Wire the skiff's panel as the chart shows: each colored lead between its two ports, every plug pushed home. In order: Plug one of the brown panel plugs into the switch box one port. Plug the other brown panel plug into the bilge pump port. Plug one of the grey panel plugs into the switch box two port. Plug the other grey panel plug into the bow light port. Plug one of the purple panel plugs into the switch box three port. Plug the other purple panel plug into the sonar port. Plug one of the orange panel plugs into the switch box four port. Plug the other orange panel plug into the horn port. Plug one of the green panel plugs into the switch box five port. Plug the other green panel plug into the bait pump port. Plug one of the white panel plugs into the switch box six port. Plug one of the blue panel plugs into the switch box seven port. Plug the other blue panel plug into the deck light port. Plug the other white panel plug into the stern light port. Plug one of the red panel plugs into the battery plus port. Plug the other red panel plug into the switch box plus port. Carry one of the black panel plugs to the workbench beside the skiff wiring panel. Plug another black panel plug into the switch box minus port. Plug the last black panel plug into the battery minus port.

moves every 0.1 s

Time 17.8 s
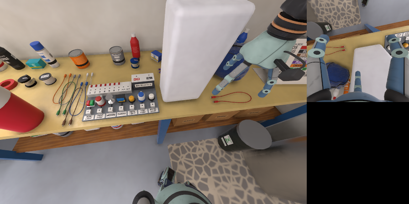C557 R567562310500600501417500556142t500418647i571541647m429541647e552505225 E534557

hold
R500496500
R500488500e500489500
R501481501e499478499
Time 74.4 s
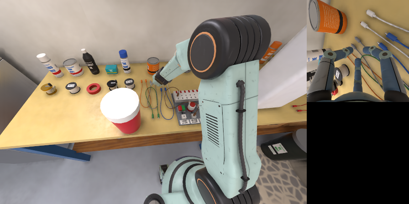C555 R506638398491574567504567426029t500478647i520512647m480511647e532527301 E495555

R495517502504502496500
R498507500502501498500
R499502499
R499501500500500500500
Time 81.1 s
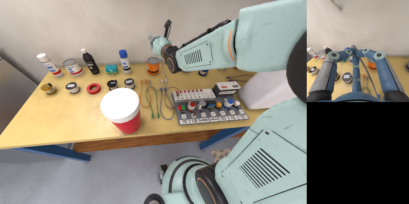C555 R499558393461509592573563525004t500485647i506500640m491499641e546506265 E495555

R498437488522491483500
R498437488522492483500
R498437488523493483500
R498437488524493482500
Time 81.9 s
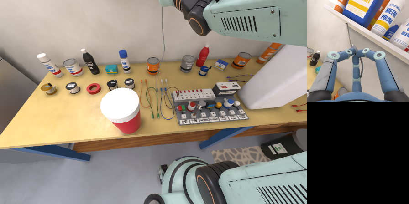C555 R497502381441476577580491559004t500485647i506500640m491499641e550504249 E495555

R498453491516498492500
R499460493513499494500
R499467494510499497500
R499474495508499499500
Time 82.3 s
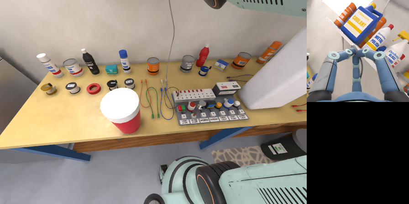C555 R496484378436468570577471557004t500485647i506500640m491499641e551504248 E495555

R499483497505500500500
R500489498
R500495499501500500500
hold
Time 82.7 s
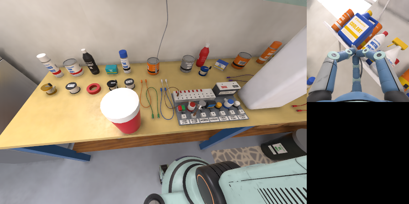C555 R496478377436465568577468555004t500485647i506500640m491499641e551504248 E495555

hold
R500500500
hold
hold
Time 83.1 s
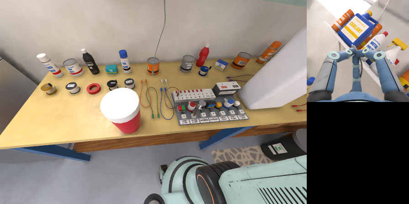C555 R496478377436464568577468555004t500485647i506500640m491499641e551504248 E495555

hold
hold
hold
hold
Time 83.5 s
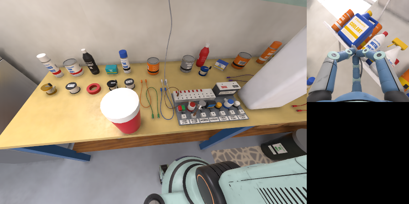C555 R496478377436464568577468555004t500485647i506500640m491499641e551504248 E495555

hold
hold
hold
hold
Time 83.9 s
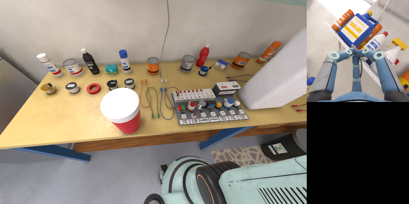C555 R496478377436464568577468555004t500485647i506500640m491499641e551504248 E495555

hold
hold
hold
hold
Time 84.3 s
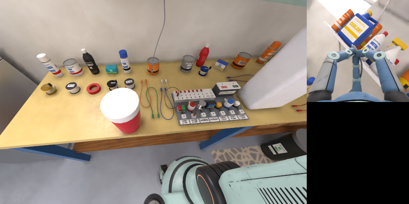C555 R496478377436464568577468555004t500485647i506500640m491499641e551504248 E495555

hold
hold
hold
hold
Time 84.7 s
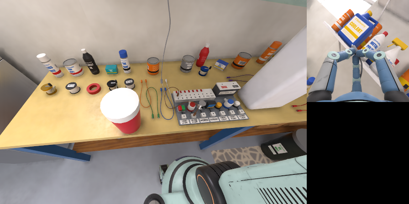C555 R496478377436464568577468555004t500485647i506500640m491499641e551504248 E495555

hold
hold
hold
hold
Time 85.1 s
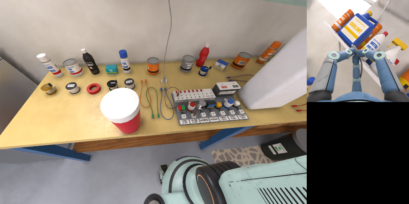C555 R496478377436464568577468555004t500485647i506500640m491499641e551504248 E495555

hold
hold
hold
hold
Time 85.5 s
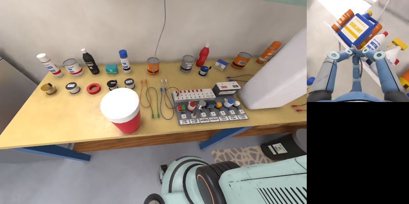C555 R496478377436464568577468555004t500485647i506500640m491499641e551504248 E495555

hold
hold
hold
hold
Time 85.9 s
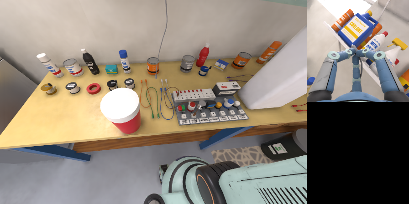C555 R496478377436464568577468555004t500485647i506500640m491499641e551504248 E495555

hold
hold
hold
hold
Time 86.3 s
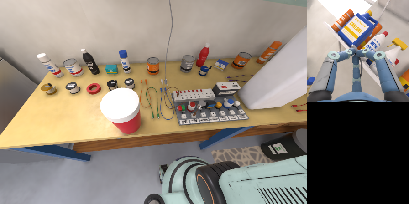C555 R496478377436464568577468555004t500485647i506500640m491499641e551504248 E495555

hold
hold
hold
hold
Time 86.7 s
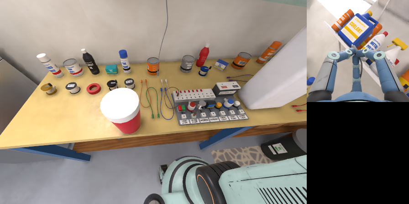C555 R496478377436464568577468555004t500485647i506500640m491499641e551504248 E495555

hold
hold
hold
hold
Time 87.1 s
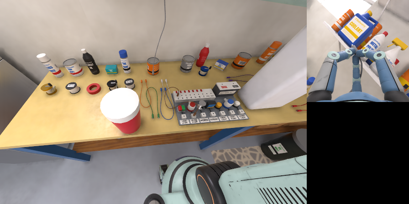C555 R496478377436464568577468555004t500485647i506500640m491499641e551504248 E495555

hold
hold
hold
hold
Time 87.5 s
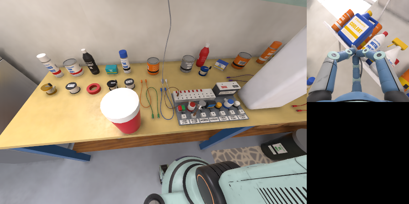C555 R496478377436464568577468555004t500485647i506500640m491499641e551504248 E495555

hold
hold
hold
hold
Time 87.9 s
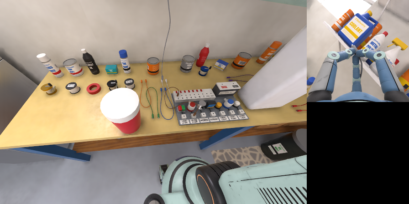C555 R496478377436464568577468555004t500485647i506500640m491499641e551504248 E495555

hold
hold
hold
hold
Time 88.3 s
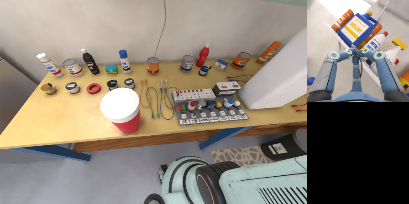C555 R496478377436464568577468555004t500485647i506500640m491499641e551504248 E495555

hold
hold
hold
hold
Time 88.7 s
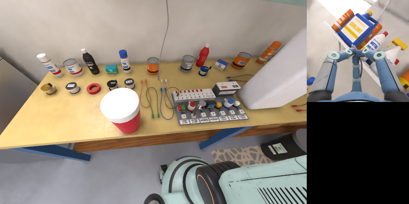C555 R496478377436464568577468555004t500485647i506500640m491499641e551504248 E495555

hold
hold
hold
hold
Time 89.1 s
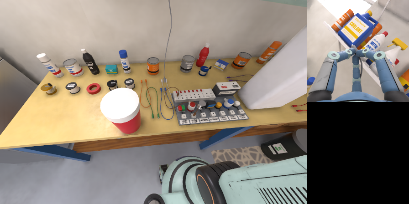C555 R496478377436464568577468555004t500485647i506500640m491499641e551504248 E495555

hold
hold
hold
hold
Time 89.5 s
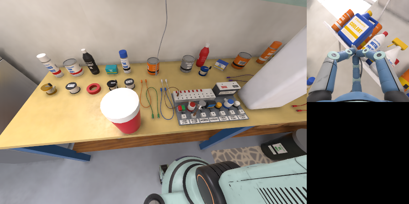C555 R496478377436464568577468555004t500485647i506500640m491499641e551504248 E495555

hold
hold
hold
hold
